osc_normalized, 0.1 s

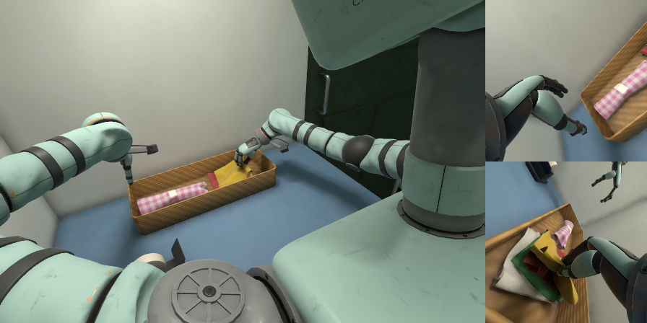R 680 -47 850, 27 22 -94, 0 97 23, 0, tips 12 32 106, 17 44 106, 5 42 107. L 612 302 1002, 17 9 -98, -99 0 -17, 68, tips 13 1 105, 18 -80 105, 3 -80 105. Base. Camera -21 227 1370, 77 -31 -56, -42 -91 -8

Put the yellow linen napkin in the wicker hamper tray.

[0.002, -0.009, -0.011, -0.004, -0.002, 0.000, 1.00, 0.000, 0.000, 0.000, 0.000, 0.000, 0.000, 0.000, 0.000, 0.000, 0.000, 0.000, 0.000, 0.000, 0.000, 0.000, -0.71, 0.000, 0.000, 0.000, 0.000, 0.000, 0.000, 0.000, 0.000, 0.000, 0.000, 0.000, 0.000]
